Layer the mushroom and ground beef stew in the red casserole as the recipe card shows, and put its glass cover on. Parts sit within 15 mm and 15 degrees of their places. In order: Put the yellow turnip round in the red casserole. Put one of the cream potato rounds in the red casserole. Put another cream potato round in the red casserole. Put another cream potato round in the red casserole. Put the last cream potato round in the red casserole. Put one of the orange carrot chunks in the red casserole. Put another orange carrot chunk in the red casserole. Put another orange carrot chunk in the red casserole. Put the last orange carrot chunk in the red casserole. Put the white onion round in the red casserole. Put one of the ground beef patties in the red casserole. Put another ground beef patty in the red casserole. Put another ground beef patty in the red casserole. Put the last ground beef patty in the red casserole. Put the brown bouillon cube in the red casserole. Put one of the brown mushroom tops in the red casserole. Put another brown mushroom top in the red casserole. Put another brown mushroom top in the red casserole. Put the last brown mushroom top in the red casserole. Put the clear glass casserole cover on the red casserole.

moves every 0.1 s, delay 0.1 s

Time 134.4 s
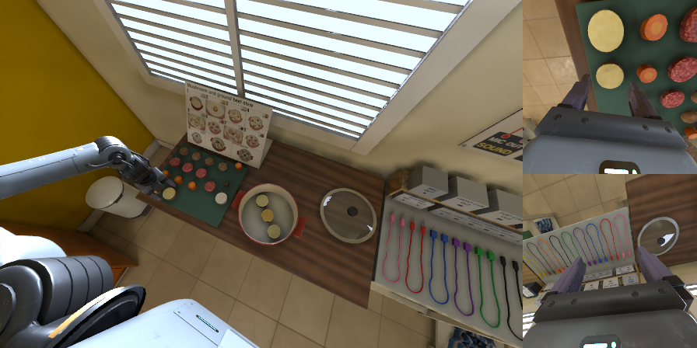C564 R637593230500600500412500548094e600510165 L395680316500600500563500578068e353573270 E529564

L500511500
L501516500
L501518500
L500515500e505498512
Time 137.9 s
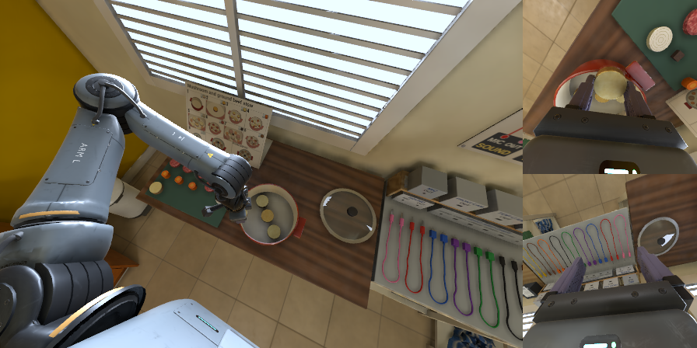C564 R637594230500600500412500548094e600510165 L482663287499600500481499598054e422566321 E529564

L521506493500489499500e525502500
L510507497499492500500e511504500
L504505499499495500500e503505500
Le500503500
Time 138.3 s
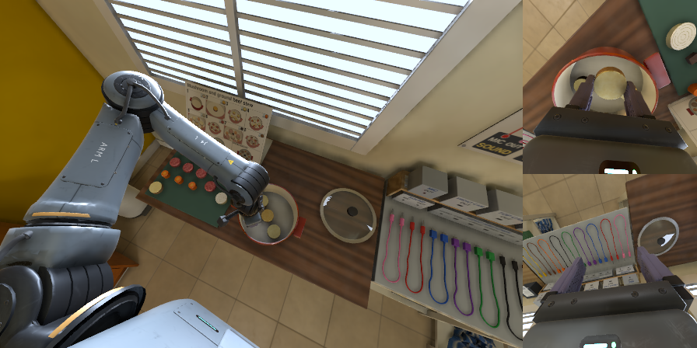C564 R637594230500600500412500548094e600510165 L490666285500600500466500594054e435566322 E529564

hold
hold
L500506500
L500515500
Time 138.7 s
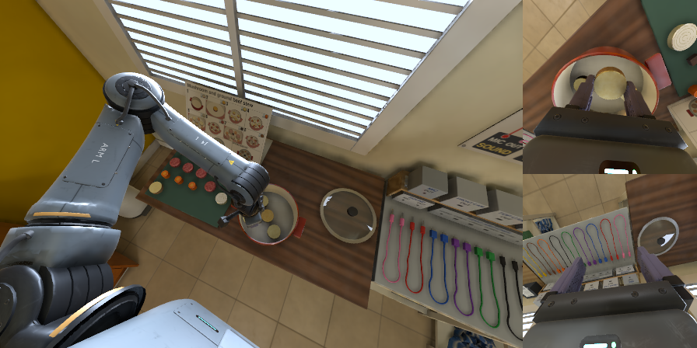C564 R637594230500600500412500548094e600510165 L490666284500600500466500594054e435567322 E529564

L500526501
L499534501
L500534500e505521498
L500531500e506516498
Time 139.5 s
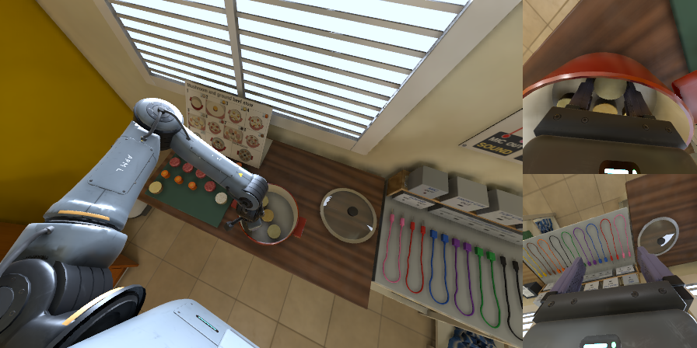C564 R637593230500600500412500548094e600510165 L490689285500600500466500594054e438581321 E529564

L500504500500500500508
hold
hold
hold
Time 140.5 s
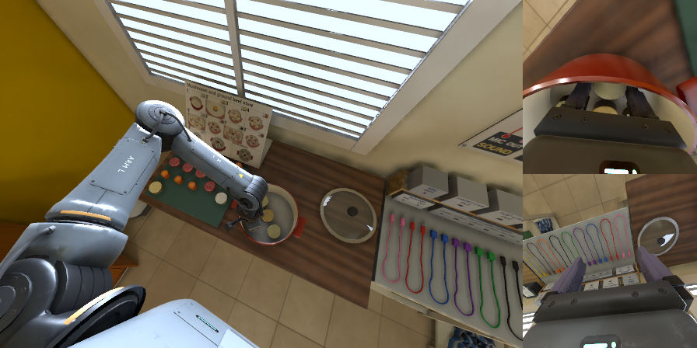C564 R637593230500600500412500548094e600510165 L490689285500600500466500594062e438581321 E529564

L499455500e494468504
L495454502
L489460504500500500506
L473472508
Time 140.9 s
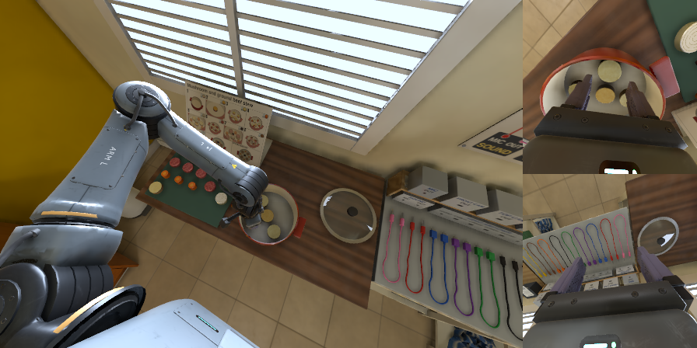C564 R637593230500600500412500548094e600510165 L490671285500600500466500594062e435570322 E529564

L459482514
L451492517e438491491
L449498518
L448500517
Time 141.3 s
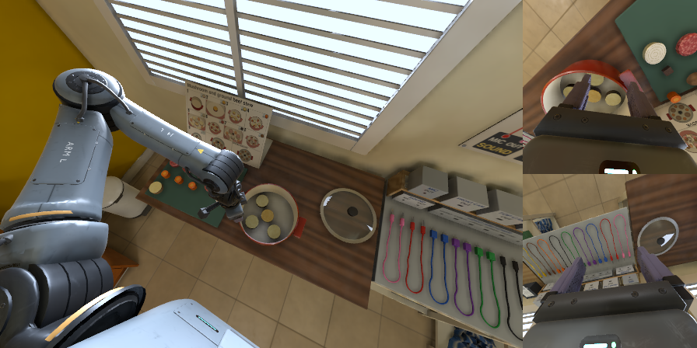C564 R637593230500600500412500548094e600510165 L473662291500600500466500594068e413563320 E529564

L448500517
L448501518
L448502517
L448502517
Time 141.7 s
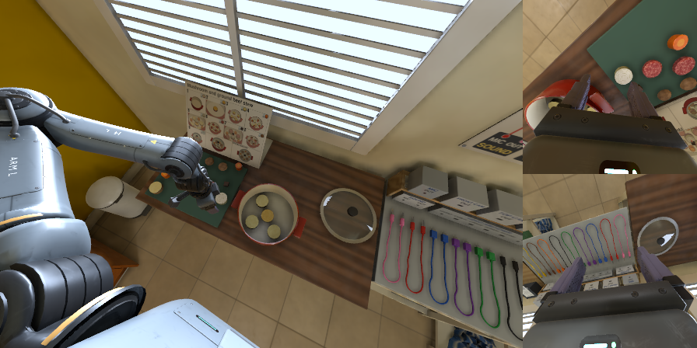C564 R637593230500600500412500548094e600510165 L450662299500600500466501594068e383565307 E529564

L448502519
L448503518
L449504518
L449505517
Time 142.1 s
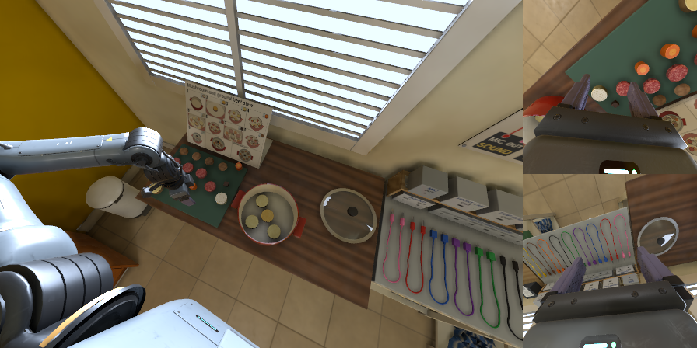C564 R637593230500600500412500548094e600510165 L427663307501600500466501594068e362570286 E529564

L448506518
L448508518
L449509518
L450513517
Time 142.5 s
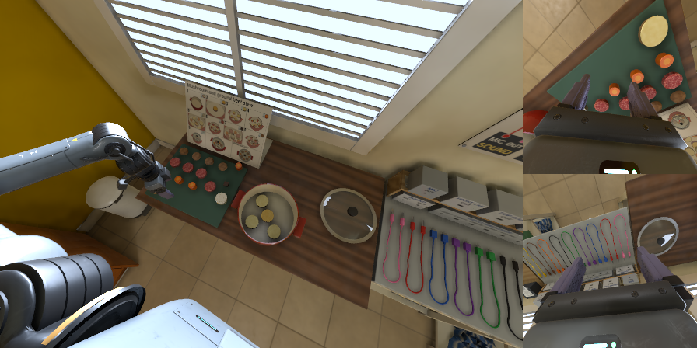C564 R637593230500600500412500548094e600510165 L404666315500600499466501594068e353573269 E529564

L452516517
L461520514
L470523511
L483520506
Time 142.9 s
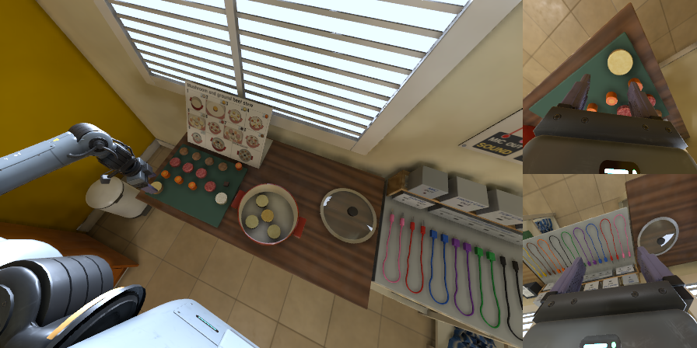C564 R637593230500600500412500548094e600510165 L383673322500600499466501594068e351572265 E529564

L493514502
L499507501
L500502500
L500500500
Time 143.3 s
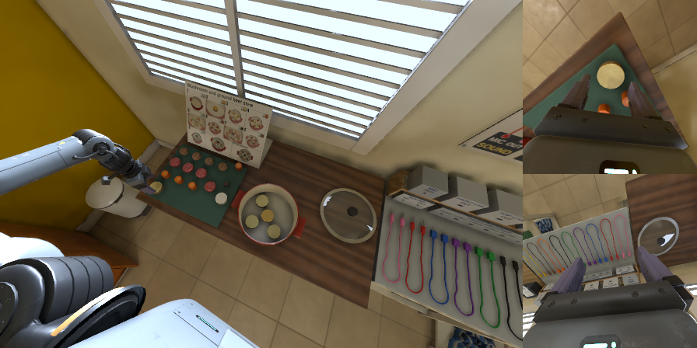C564 R637593230500600500412500548094e600510165 L378680324500600500466500594068e352572267 E529564

hold
hold
hold
L500505500
L500512501
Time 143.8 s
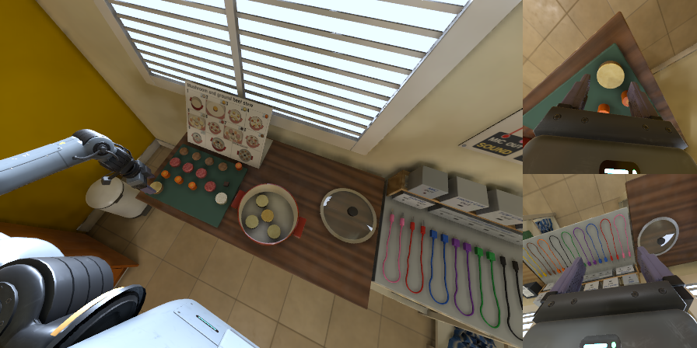C564 R637593230500600500412500548094e600510165 L378680324500600500466500594068e352572267 E529564

L500517500
L500518501
L500515500
L501509500500500500482
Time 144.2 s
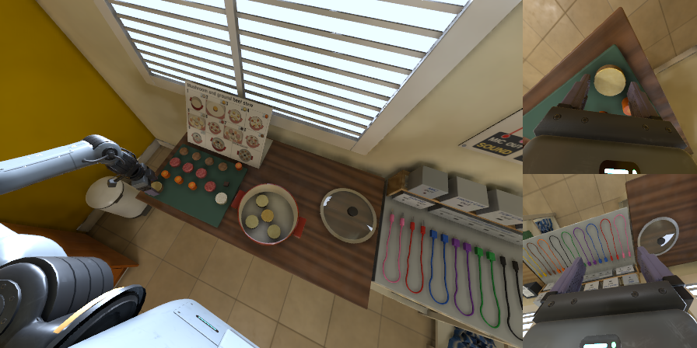C564 R637593230500600500412500548094e600510165 L378688324500600500466500594068e353572271 E529564

L501504500
L500502500
hold
hold
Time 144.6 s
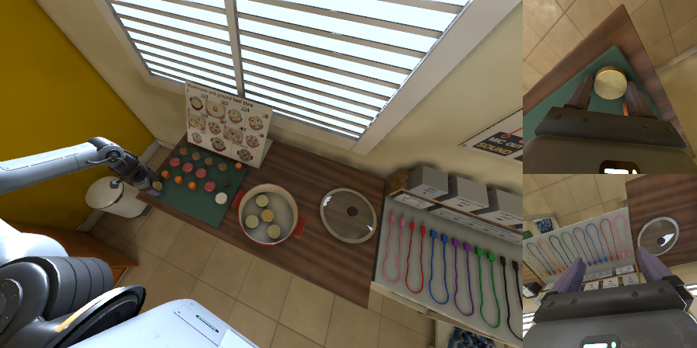C564 R637593230500600500412500548094e600510165 L378689324500600500466500594054e354572273 E529564

hold
hold
L500500500500500500495
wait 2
L500491500
L501481500
L508470499
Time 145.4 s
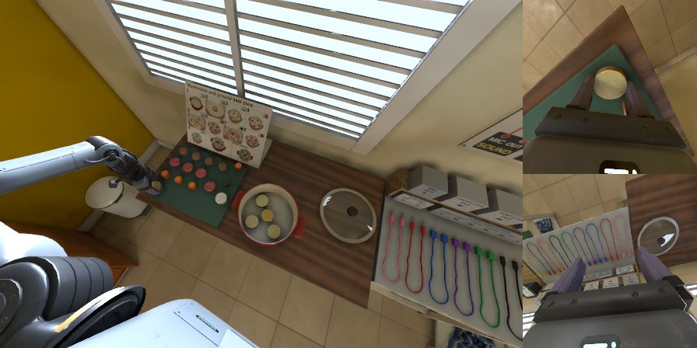C564 R637593230500600500412500548094e600510165 L378687324500600500466500594054e354572272 E529564

L519463497
L532466494
L543473492500500500500
L550480491
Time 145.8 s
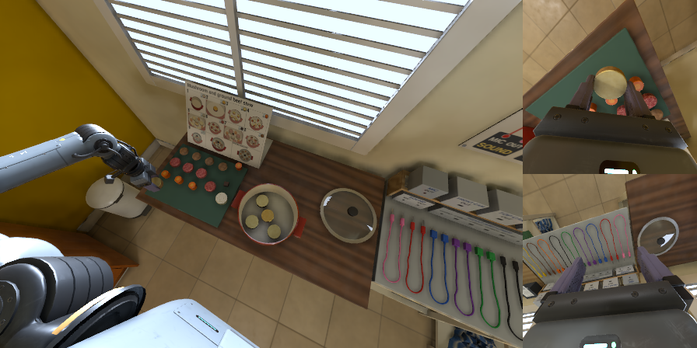C564 R637593230500600500412500548094e600510165 L389672322500600500466500594054e352571267 E529564

L553485491
L553489491
L553491490
L553492490
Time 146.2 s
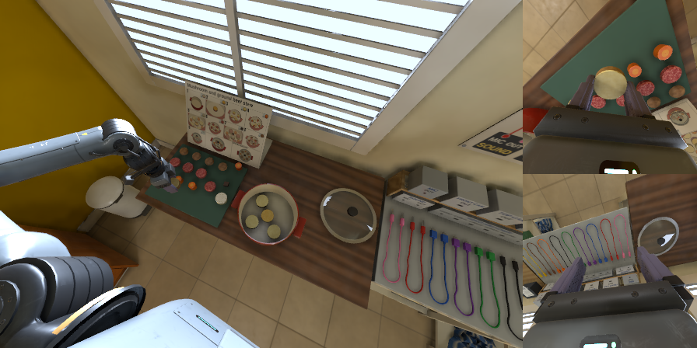C564 R637593230500600500412500548094e600510165 L412666318500600501466499594054e356570277 E529564

L554494490
L554496490e532497542
L553496490e538495542
L553496491e543495540
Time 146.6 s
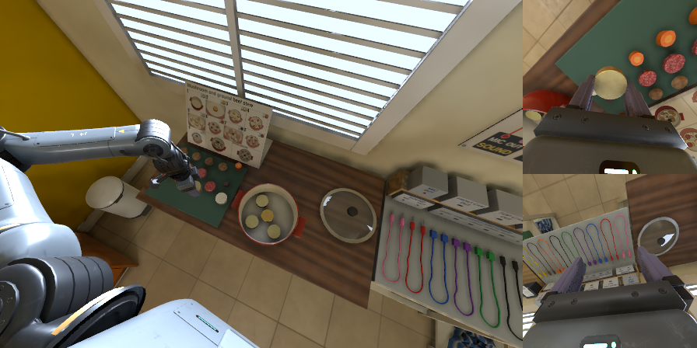C564 R637593230500600500412500548094e600510165 L436663313500600500466500594054e368570294 E529564

L553498490
L554499490
L554499489e556495532
Re500499499 L554499490e559489527
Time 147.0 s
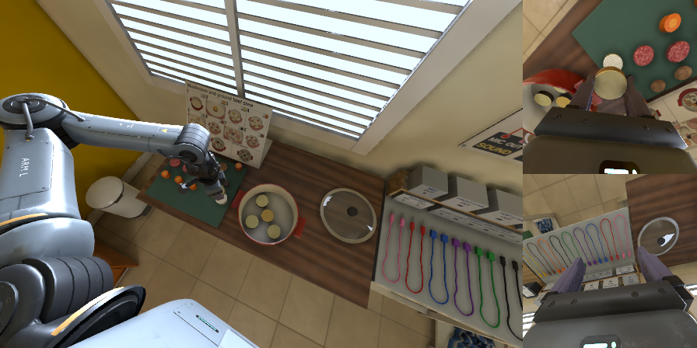C564 R637594230500600500412500548094e600510165 L460663309500600500466500594054e389569311 E529564

L554499491e559491521
L553500490
L553500490
L554500490e560493505
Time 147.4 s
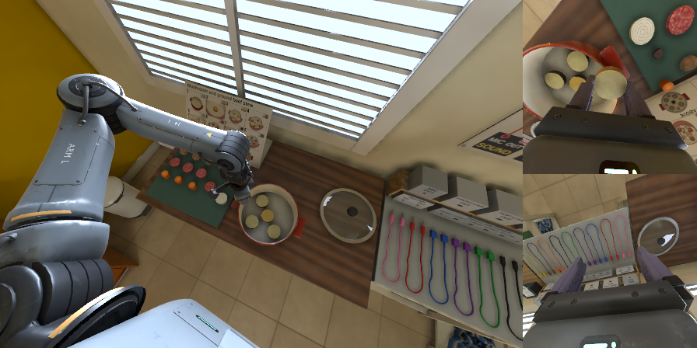C564 R637594230500600500412500548094e600510165 L484663304500600500466500594054e416566321 E529564

L554499490e559487501
L554499491
L552501490
L546503491
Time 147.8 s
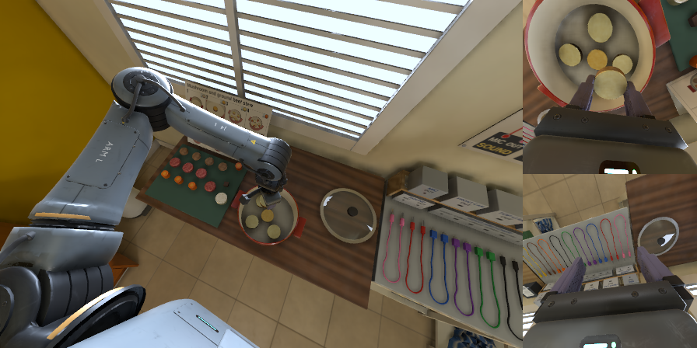C564 R637593230500600500412500548094e600510165 L508662300500600500466500594054e442564321 E529564

L538505493
L525507496
L513507498
L504505500
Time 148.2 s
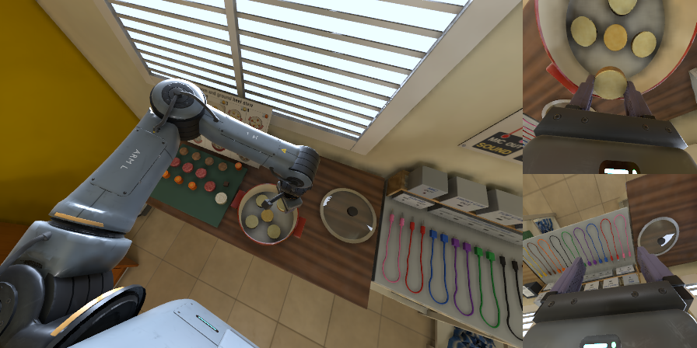C564 R637593230500600500412500548094e600510165 L523665297500600500466500594054e458567317 E529564

hold
L500500500
hold
L500501500
L500506500e502500499
L500514500
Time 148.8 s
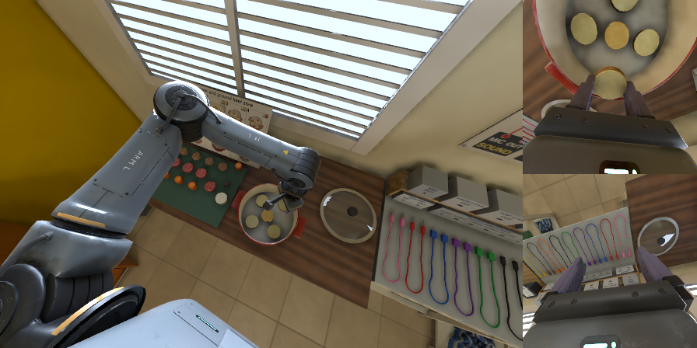C564 R637593230500600500412500548094e600510165 L524666297500600500466500594054e460568317 E529564

L500525500
L500534500
L500535500
L500531500
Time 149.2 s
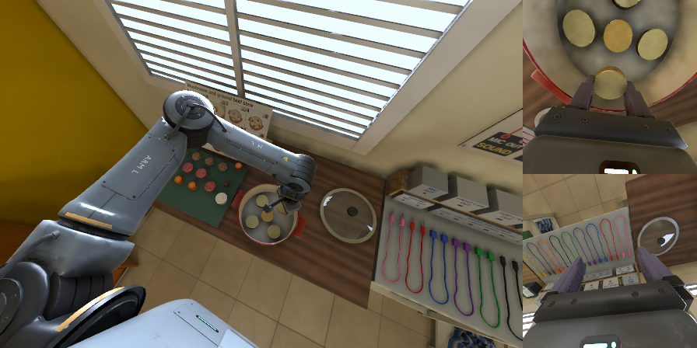C564 R637594230500600500412500548094e600510165 L524677297500600500466500594054e462574316 E529564

L500526501e506514496
L500520500
L500513501
L500508500500500500510
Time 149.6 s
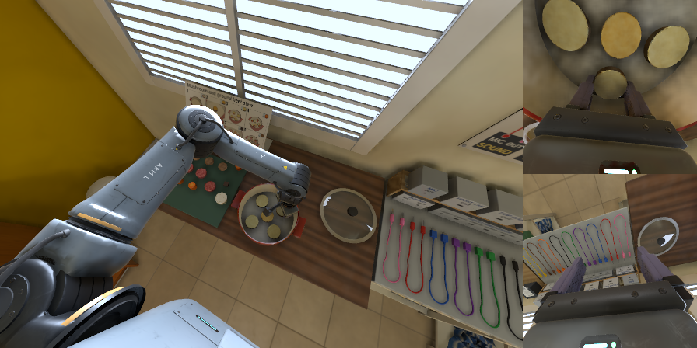C564 R637593230500600500412500548094e600510165 L524689297500600500466500594054e463581314 E529564

L500503500500500500509
L500501500
hold
hold
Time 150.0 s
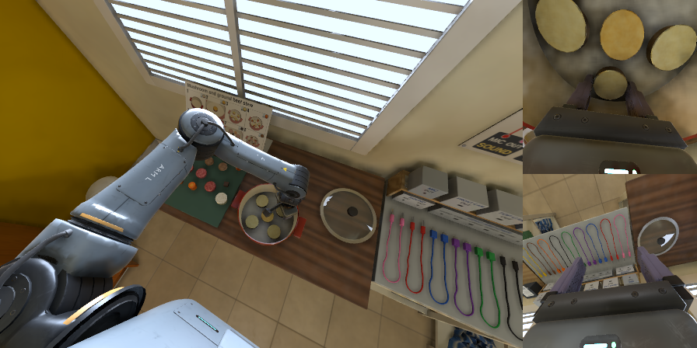C564 R637593230500600500412500548094e600510165 L524691297500600500466500594064e464582314 E529564

hold
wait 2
L500492500
L500482500
L500469500
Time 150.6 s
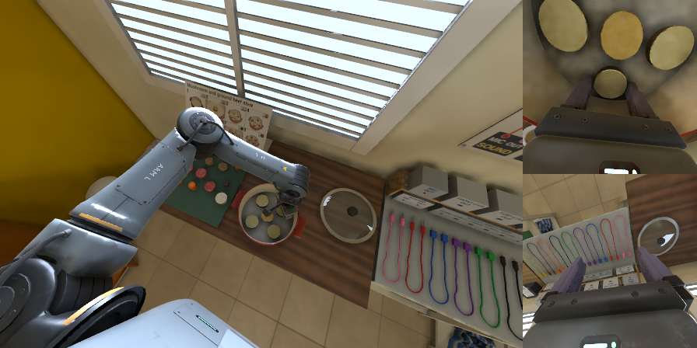C564 R637593230500600500412500548094e600510165 L524688297500600500466500594063e463581314 E529564

L500458500e495473505
L497456501e493469505
Re500502500 L493460502500501500482e488474505
L479470505500502501500
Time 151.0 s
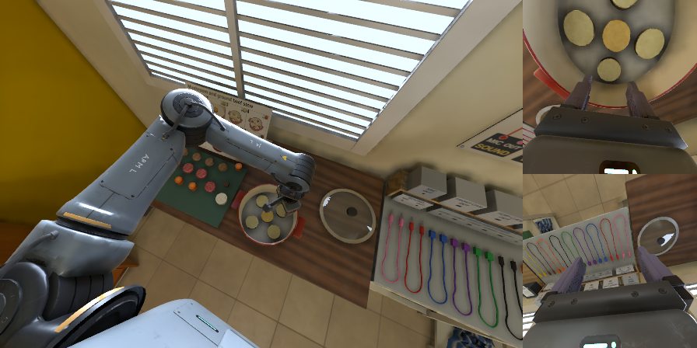C564 R637595230500600500412500548094e600510165 L523672297500600500466500594063e460572317 E529564

L464479510500504501500
L456488512499507500500
L451496513499509500500
L450499513500510500500e451491504
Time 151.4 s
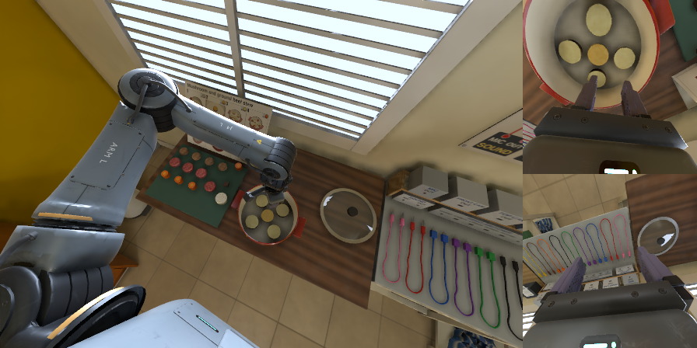C564 R637593230500600500412500548094e600510165 L506662302500600500474500597045e445564321 E529564

L450500514500510500500
L450500514500510501500
L450501513500510501500
L451500513500510500500
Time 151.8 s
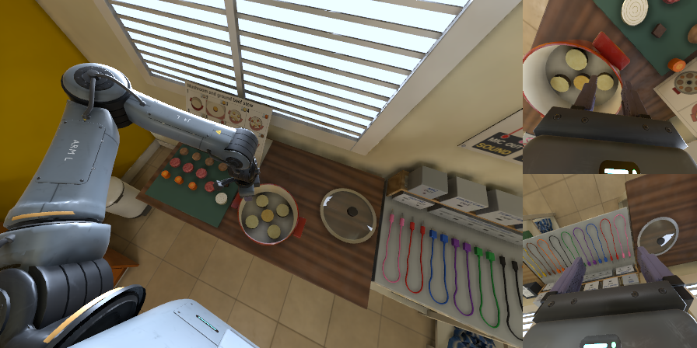C564 R637594230500600500412500548094e600510165 L484662308500600500490500599045e422562321 E529564

L450500514500510500500
L450501514500510501500e450498483
L450502513500510501500e453499480
L450503513500510500500
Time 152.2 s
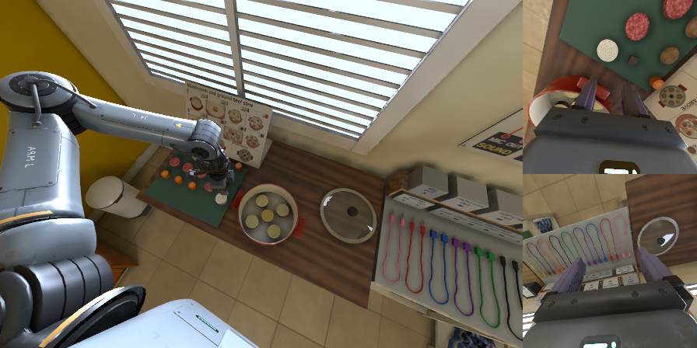C564 R637593230500600500412500548094e600510165 L462662314500600500505500600045e399561315 E529564

L450505514500510500500
L451508513500510500500
L452510513500510500500
L453515513500510501500
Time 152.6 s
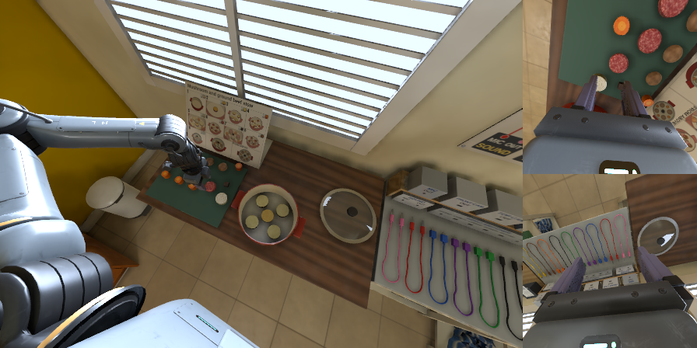C564 R637594230500600500412500548094e600510165 L439666320501600500521500598045e378565303 E529564

L456520512501510501500
L466525509501510500500e485512482
L477526506500510500500e494511491
L488521504500508500500
